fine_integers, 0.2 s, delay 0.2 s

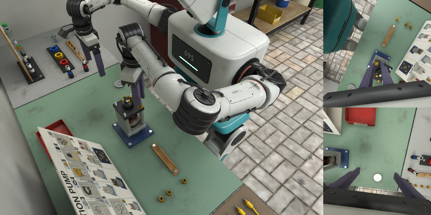R 378 -362 192, 0 0 -100, 4 -100 0, 128. L 331 -49 218, 0 1 -100, 79 61 0, 24. Base. Camera 574 458 815, -36 -54 -76, -82 57 -1
37791,-36161,19196,-31369,-567,2,12800,33075,-4879,21850,-13812,-28152,-115,2405,0,0,0

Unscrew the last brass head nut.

37802,-36126,19213,-31365,-567,6,12800,33019,-5177,20350,-15190,-27535,22,2405,-11,-1,1
